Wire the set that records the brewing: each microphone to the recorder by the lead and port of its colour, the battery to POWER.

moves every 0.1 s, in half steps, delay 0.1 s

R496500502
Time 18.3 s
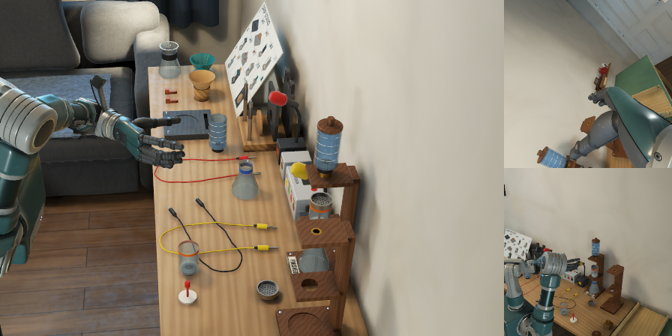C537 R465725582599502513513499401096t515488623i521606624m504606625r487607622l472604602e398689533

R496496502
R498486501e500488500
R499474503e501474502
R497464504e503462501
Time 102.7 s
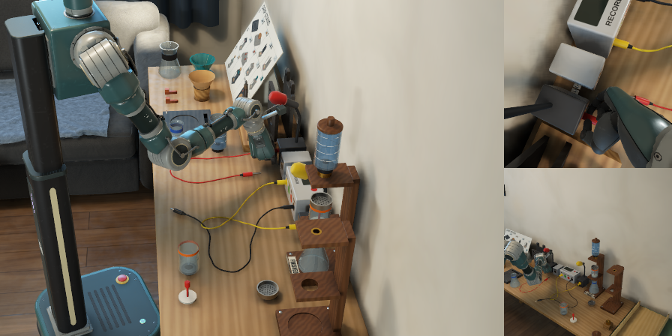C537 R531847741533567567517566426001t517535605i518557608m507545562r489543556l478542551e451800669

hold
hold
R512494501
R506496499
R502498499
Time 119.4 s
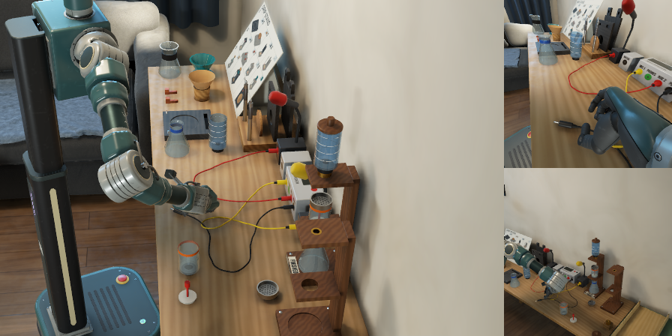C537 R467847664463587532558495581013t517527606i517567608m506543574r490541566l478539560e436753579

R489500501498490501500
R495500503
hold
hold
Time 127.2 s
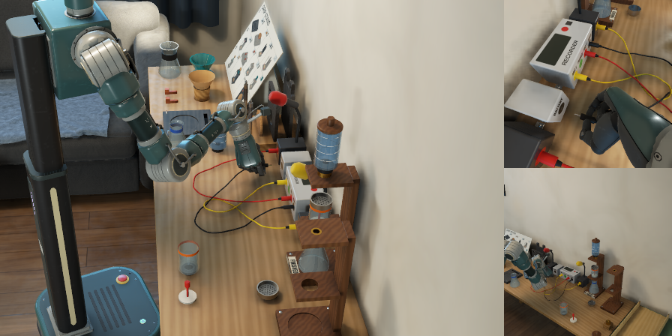C537 R522847717543582538509538408001t518534606i519556608m506545563r490542556l478541551e451801654

hold
hold
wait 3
R497498499
hold
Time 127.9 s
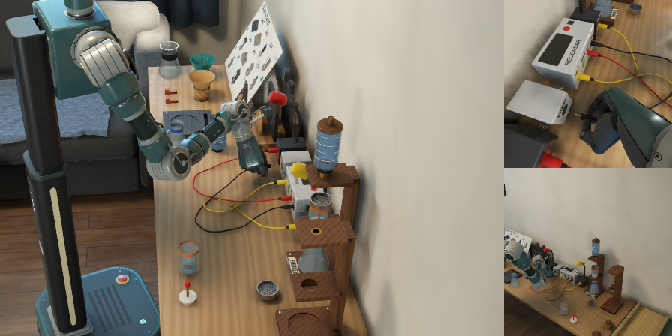C537 R524848717544582538509538408001t518534606i519556608m506545563r490542556l478541551e452801656

hold
hold
R504500500
R513500500498498501500
R519498502
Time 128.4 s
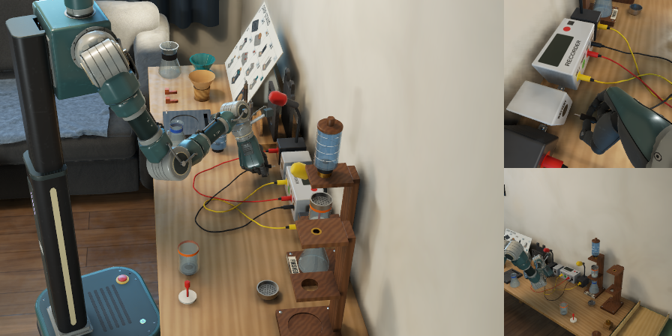C537 R525848717543582538509538408001t518534606i519556608m506545563r490542556l478541551e452801656

R519498502
R516500501
R514498502
R510498502
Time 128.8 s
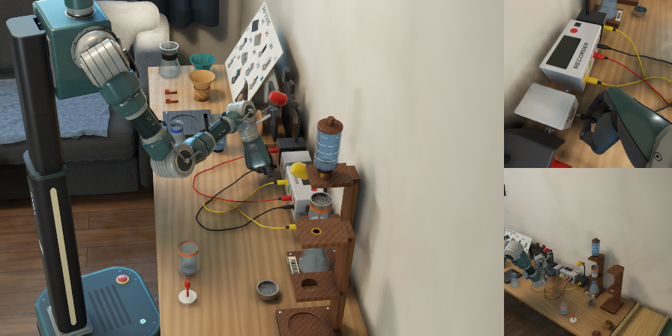C537 R529848717543582538509538408001t518534606i519556608m506545563r490542556l478541551e454799658

R507498501
R503500501
Rt501507496i502492495r499501500
Rt501509495i502490494
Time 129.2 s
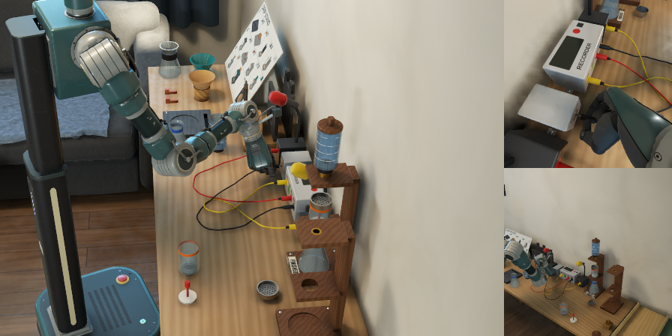C537 R530848718543582538510538408001t518534606i519556608m506545563r490542556l478541551e455799659

Rt501510495i502489493
R498498501t501513493i502487492l500500499
R488498499t502514492i503486491
R476498496497498499500t502515492i501485490
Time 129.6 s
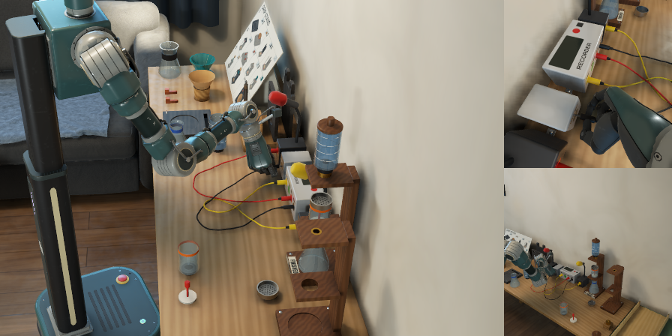C537 R530848717543582538509538408001t518534606i521556608m506545563r489543556l478541551e455799659

R463502489487498497500t502513493i502486492m500501500
R458506483478500495500t501508496i502491495m500501499r500501499l500501500
R459508480472500494500t501506497i501493496
R462508481470498493500e496504500
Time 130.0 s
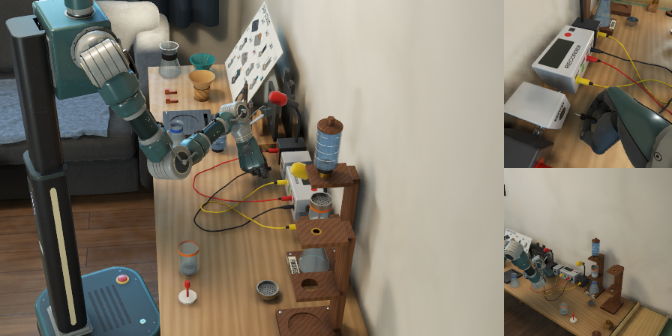C537 R523849714545585529511527404001t518534606i519555608m506545562r489543556l478542551e452801657

R463510480470498493500l501500500e498502501
R465510479471500494500m500500501
R464514482473500495500
R470518484478498495500
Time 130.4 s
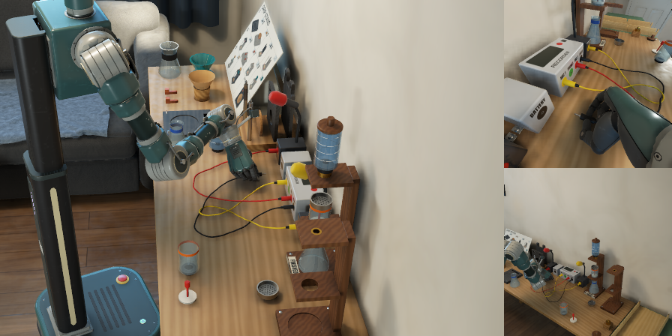C537 R516851709548587511513505401001t518534606i519556608m506545562r490544556l478542550e451801657

R482520491486500498500
R492520497
R496512502
R497504499
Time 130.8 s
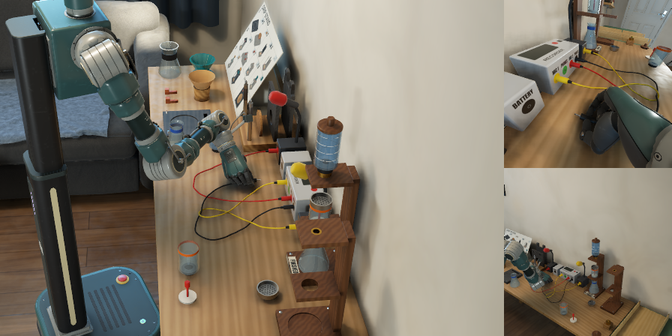C537 R513856707550587503513496401001t518534606i519556608m506545563r490544556l478542550e449802659

hold
hold
Rt500505497i501494497
Rt500502499i500498499
Rt500499500i500501500
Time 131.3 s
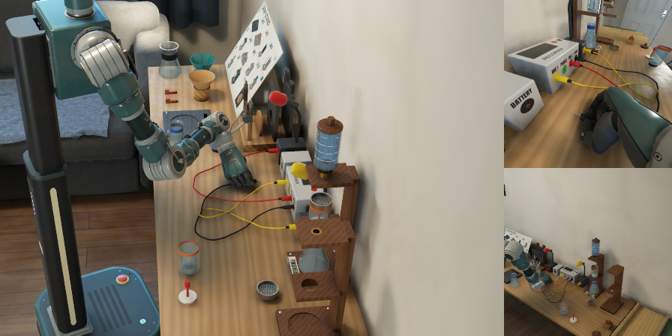C537 R513856707549587503513496401001t518534606i519556608m506545563r490544556l478542550e448802659

Rt500498500
Rt500498500i500501500
Rt500497500i500502500
Rt500494500i499507499m500499502r500499501l500499501
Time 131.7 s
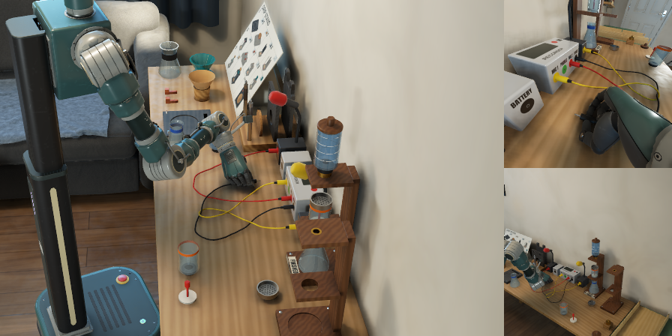C537 R513856707549587503513496401004t518532606i518557609m506546563r490544556l478542550e448802659

Rt500493501i499509499m500499505r501497503l501497503
Rt499496500m500500506r500499503l500498504
Rt499500500m500500506r500498506l501498506
Rm500500505r500500505
